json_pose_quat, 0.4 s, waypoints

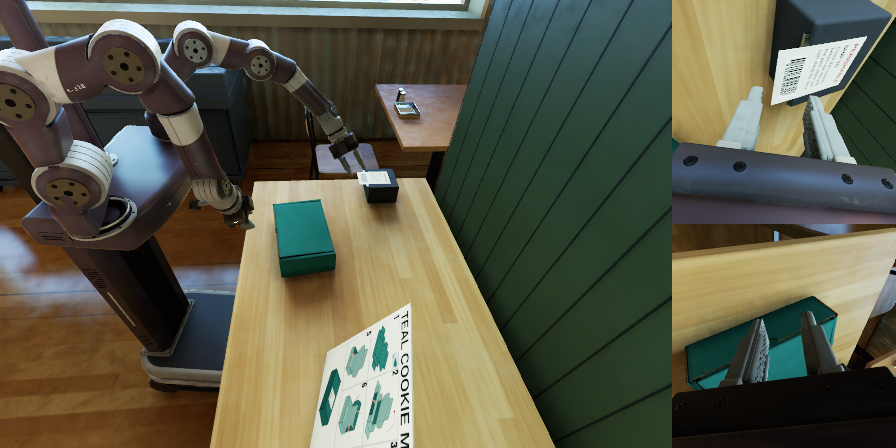R 296 -1 915, 10 47 -88, -30 86 42, 35. L 609 315 892, 53 -28 -80, 84 10 53, 42. Base. Camera 560 -656 1545, -1 72 -69, 100 5 3
{"right": {"position": [0.296, -0.001, 0.915], "rotation": [0.087, -0.136, 0.959, 0.231], "gripper": 0.035}, "left": {"position": [0.609, 0.315, 0.892], "rotation": [0.304, 0.665, 0.676, 0.092], "gripper": 0.042}, "base": [0.000, 0.000, 0.000]}

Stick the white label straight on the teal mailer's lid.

{"right": {"position": [0.295, -0.001, 0.916], "rotation": [0.087, -0.136, 0.959, 0.232]}, "left": {"position": [0.630, 0.317, 0.865], "rotation": [0.305, 0.664, 0.676, 0.093]}}
